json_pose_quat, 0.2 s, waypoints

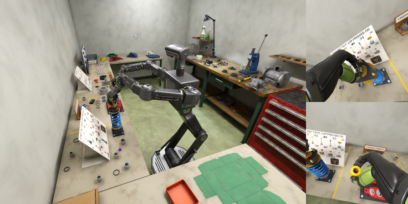R 496 -366 308, 9 49 -87, 98 -19 -1, 31, tips 16 22 124, 24 67 125, 6 68 126, -10 43 56, -22 42 51. L 551 -122 307, 0 1 -100, -98 -17 -1, 15, tips 15 -30 124, 23 -59 125, 6 -61 125, -10 -40 59, -21 -40 53. Base. Camera 607 951 929, -30 -80 -51, -94 35 0
{"right": {"position": [0.496, -0.366, 0.308], "rotation": [0.167, -0.746, -0.615, -0.196], "gripper": 0.031, "thumb": [0.016, 0.022, 0.124], "index": [0.024, 0.067, 0.125], "middle": [0.006, 0.068, 0.126], "ring": [-0.010, 0.043, 0.056], "little": [-0.022, 0.042, 0.051]}, "left": {"position": [0.551, -0.122, 0.307], "rotation": [0.004, -0.766, 0.643, 0.001], "gripper": 0.015, "thumb": [0.015, -0.030, 0.124], "index": [0.023, -0.059, 0.125], "middle": [0.006, -0.061, 0.125], "ring": [-0.010, -0.040, 0.059], "little": [-0.021, -0.040, 0.053]}, "base": [0.000, 0.000, 0.000]}

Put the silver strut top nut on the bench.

{"right": {"gripper": 0.016, "thumb": [0.016, 0.043, 0.119], "index": [0.022, 0.057, 0.122], "middle": [0.006, 0.059, 0.123], "ring": [-0.011, 0.042, 0.056], "little": [-0.021, 0.041, 0.052]}, "left": {"position": [0.551, -0.122, 0.311], "rotation": [0.004, -0.817, 0.576, 0.002], "gripper": 0.001, "thumb": [0.016, -0.041, 0.121], "index": [0.023, -0.053, 0.123], "middle": [0.006, -0.056, 0.123], "ring": [-0.010, -0.041, 0.058], "little": [-0.021, -0.041, 0.052]}}
